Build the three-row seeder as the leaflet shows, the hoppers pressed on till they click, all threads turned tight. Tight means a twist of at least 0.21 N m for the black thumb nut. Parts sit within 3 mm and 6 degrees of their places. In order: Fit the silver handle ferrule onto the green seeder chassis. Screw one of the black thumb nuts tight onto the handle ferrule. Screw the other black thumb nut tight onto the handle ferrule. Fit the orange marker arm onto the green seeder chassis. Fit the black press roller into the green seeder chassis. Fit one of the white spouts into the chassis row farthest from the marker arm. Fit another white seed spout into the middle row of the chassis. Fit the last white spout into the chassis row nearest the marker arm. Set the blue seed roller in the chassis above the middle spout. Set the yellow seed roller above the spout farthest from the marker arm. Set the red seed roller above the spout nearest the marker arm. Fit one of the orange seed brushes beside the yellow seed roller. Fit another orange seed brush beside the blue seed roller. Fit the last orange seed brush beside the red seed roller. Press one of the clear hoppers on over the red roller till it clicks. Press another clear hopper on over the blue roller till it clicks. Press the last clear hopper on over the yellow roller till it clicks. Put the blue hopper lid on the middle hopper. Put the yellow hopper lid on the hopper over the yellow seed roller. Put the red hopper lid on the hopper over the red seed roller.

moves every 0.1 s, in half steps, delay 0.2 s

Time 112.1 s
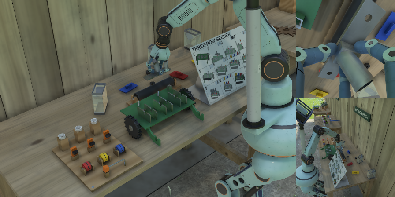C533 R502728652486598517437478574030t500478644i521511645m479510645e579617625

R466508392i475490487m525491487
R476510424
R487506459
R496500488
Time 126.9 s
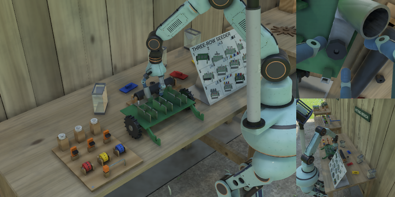C533 R501740636501600500450501586064t500460647i534520646m466520647e568625626

R469500510t500502500
R470500518t500505499
R479500527t500507499
R490502535t500509499
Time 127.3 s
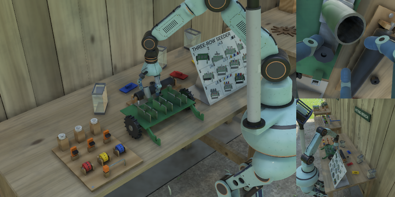C533 R495740638501600499450501586068t500454647i534520646m466520647e565628627

R507502539t500510499
R527500539t500509499
R540500523
R540500506t500499500
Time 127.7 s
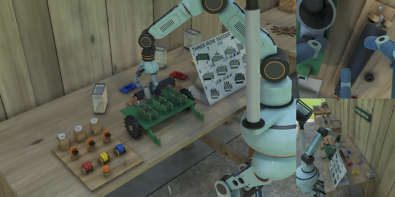C533 R495740645501600499451501587060t500465646i534520646m466520647e565629629

R531500488t500496500
R525500476t500494501
R514500470t500492501
R502500467t500491502
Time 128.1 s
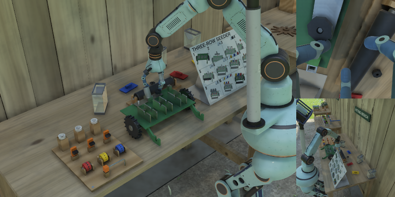C533 R503740643501600500450501586060t500466645i534520646m466520647e569625629

R489500467t500491502
R475500473
R470502484
R471502496t500501500
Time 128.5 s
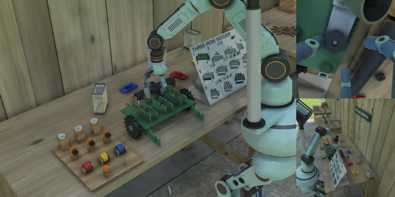C533 R501740637501600500449501586067t500456647i534520646m466520647e568625626

R471500506t500502499
R472500515t500504499
R480500525t500507499
R490500535t500509499
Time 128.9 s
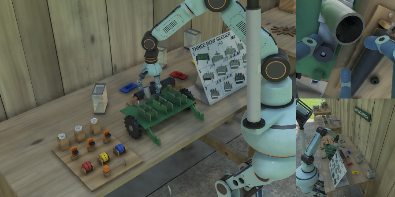C533 R495740638501600500450501586069t500453647i534520646m466520647e565628627

R507500539t500510499
R525500537t500511498
R543500526t500506499
R541500507
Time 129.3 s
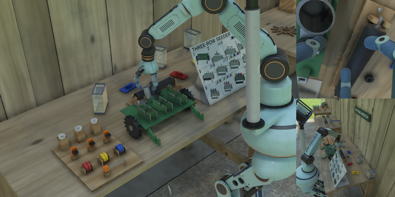C533 R496740646501600499451501587060t500465645i534520646m466520647e565629629

R534500490t500497501
R525500479t500495501
R514500470t500492502
R502500467t500492502
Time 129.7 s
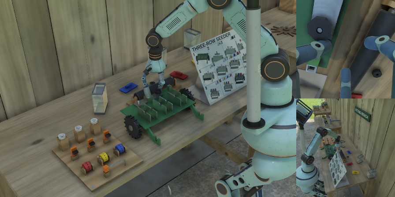C533 R503740644501600500450501586059t500467645i534520646m466520647e569625629

R489500467t500491501
R475502473t500493501
R470502484
R469500495t500501500
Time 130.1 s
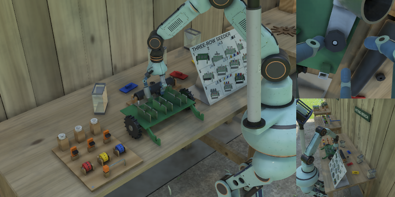C533 R501740638501600500449501586066t500456647i534520646m466520647e568625626

R471500506
R474502516t500504499
R479500527t500506499
R490500535t500508499
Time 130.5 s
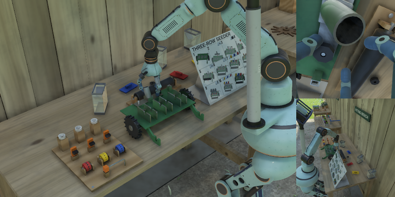C533 R495740638501600500450501586069t500453647i534520646m466520647e564628627

R508500537t500510499
R525500537t500510499
R545502530t500510499
R546500511
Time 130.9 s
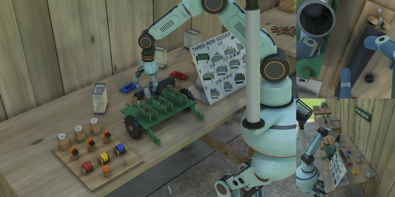C533 R494741644501600500451501587061t500464646i534520646m466520647e564629629

R535500488t500498500
R523500477t500496501
R514500470t500492501
R502500467t500489502
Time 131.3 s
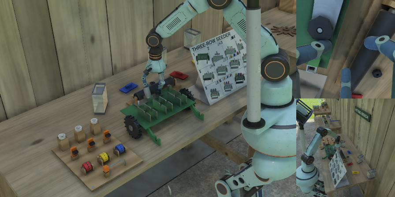C533 R503741644501600500450501586058t500469645i534520646m466520647e569625629

R489502467t500490501
R475500473t500493501
R472502485
R469502495
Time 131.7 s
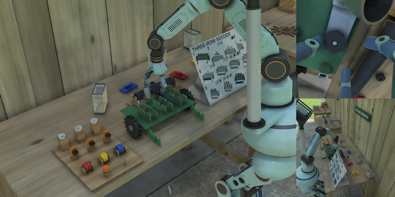C533 R501741638501600500449501586067t500456647i534520646m466520647e568625626

R472500505t500502500
R472500515t500504500
R479500527t500506500
R490502535t500508499
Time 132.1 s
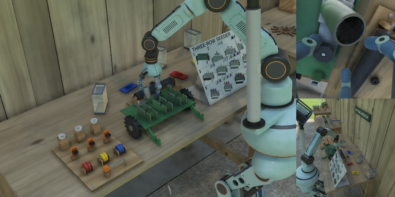C533 R495741638501600500450501586069t500453647i534520646m466520647e564629627

R508500537t500510499
R525500537t500511499
R545502530t500510499
R546500511
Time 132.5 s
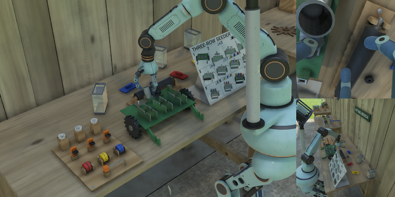C533 R494741644501600500451501587061t500464646i534520646m466520647e564629629

R537500489t500498500
R525500476t500496500
R515500469t500492501
R503500465t500489502
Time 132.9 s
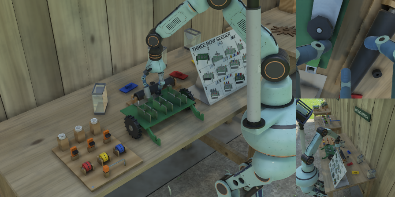C533 R503741643501600500450501586059t500468645i534520646m466520647e569625629

R490502466t500490502
R479500471t500493501
R486500485
Rt500501500
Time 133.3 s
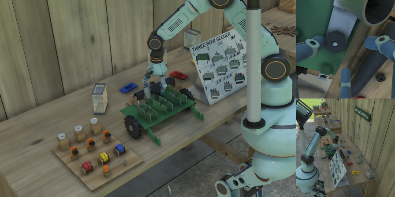C533 R502741637501600500449500586066t500457647i534520646m466520647e568625626

R500500500t500503500
Rt500504500
R498500499
R487500501
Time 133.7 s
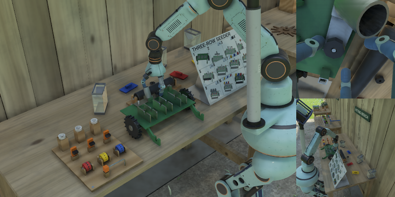C533 R501741637501600500450501586065t500458647i534520646m466520647e568625626

R473498503t500502499
R467500508
R468500517t500505499
R478500528t500507499
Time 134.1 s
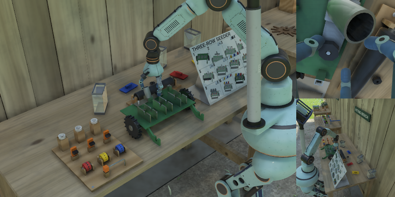C533 R497741637501600500450501586067t500455647i534520646m466520647e565628626

R492502536t500509499
R508500540t500510498
R527500539t500508499
R537500521
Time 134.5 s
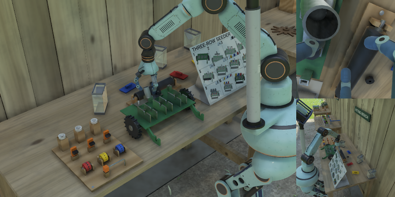C533 R494741643501600500451501587062t500463646i534520646m466520647e564630629

R537500504t500498501
R533500489t500496501
R527500480t500494501
R514500470t500492501
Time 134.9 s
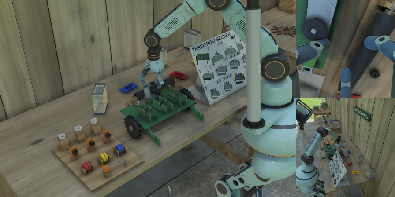C533 R501741645501600500450500586060t500466646i534520646m466520647e568626630

R500500466t500491501
R488502469t500492501
R477502474
R472502485
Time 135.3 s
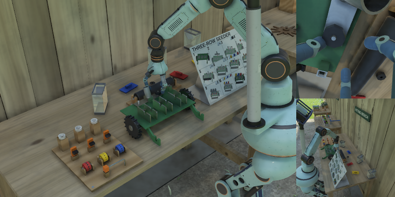C533 R503741639501600500449500586066t500457647i534520646m466520647e569625627

R469500495t500502500
R471500506t500503500
R472500512t500505500
R477500505t500507499
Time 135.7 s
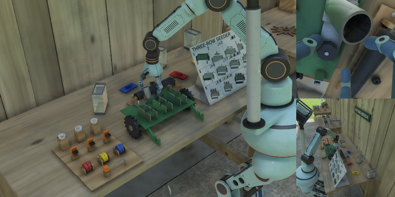C533 R496741638501600500450501586069t500452647i534520646m466520647e565628626

R483502496t500510499
R509500484
R529498479t500501500
R543498488
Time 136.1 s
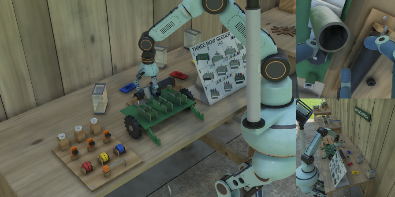C533 R494741637501600500450501586063t500461647i534520646m466520647e564629626

R542500500
R525500506t500499500
R508500503
hold
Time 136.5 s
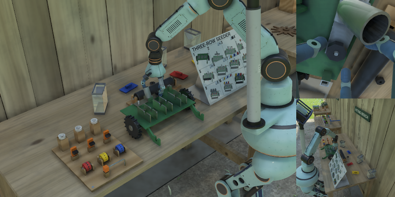C533 R502741636501600500450500586064t500461647i534520646m466520647e569624626

hold
R503500495t500512500i490494500m511493500
R508500489500502500500
R509500484500504500500t500508500i493496500m507496499
